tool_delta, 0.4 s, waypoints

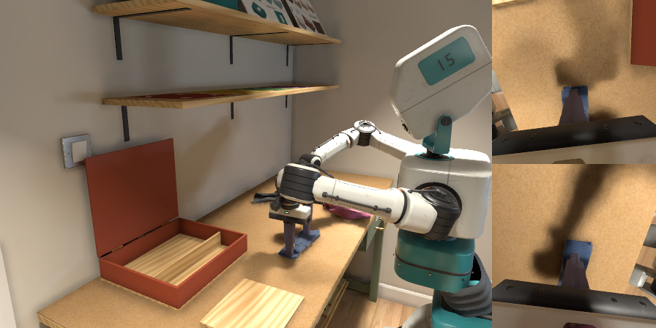R 221 566 1212, -2 100 -3, 87 0 -50, 0. L 143 581 1084, 2 100 3, -87 1 50, 0. Base. Camera 596, 0 25 97, 100 1 0

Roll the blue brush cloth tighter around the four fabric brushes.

R500489502500499500500 L500511502500500500500 B500500500
